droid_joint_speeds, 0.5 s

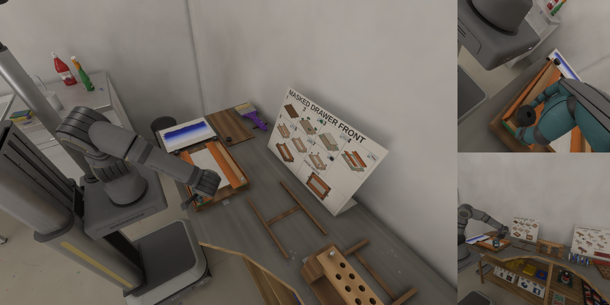R joints 85 25 43 112 9 77 -139, 291 -173 64, 0 0 -100, -6 100 0, 24, tips 12 14 104, 12 65 106, 6 36 58. Torso joints 513. Base. Camera 233 -615 703, 28 65 -71, 89 -45 -5

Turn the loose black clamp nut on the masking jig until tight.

[-0.09, 0.16, -0.05, -0.23, -0.08, 0.07, 0.07, 0.70, 0.000, 0.000, 0.000, 0.000, 0.000, 0.000, 0.000, 0.001, 0.002, 0.000, 0.000, 0.000, 0.000]
